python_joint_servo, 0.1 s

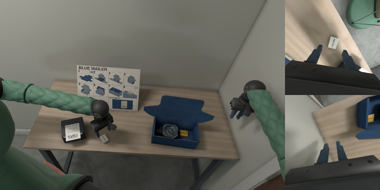R joints 54 60 -59 83 73 -87 6, 818 -565 1071, 0 0 -100, -24 97 0, 24. L joints 49 40 -85 120 51 -87 139, 533 78 933, 0 0 -100, -86 50 0, 62. Torso joints 934. Base. Camera 65 -263 1882, 64 19 -75, 35 -93 7
right.servo_j([0.948, 1.042, -1.032, 1.455, 1.270, -1.515, 0.099])
right.gripper.move(0.024)
left.servo_j([0.849, 0.702, -1.478, 2.091, 0.897, -1.510, 2.426])
left.gripper.move(0.062)
torso.move(0.934)
base.move(0.000, 0.000, 0.000)

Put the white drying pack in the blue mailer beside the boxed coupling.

left.servo_j([0.841, 0.698, -1.486, 2.072, 0.886, -1.495, 2.402])
base.move(0.000, 0.000, -0.001)
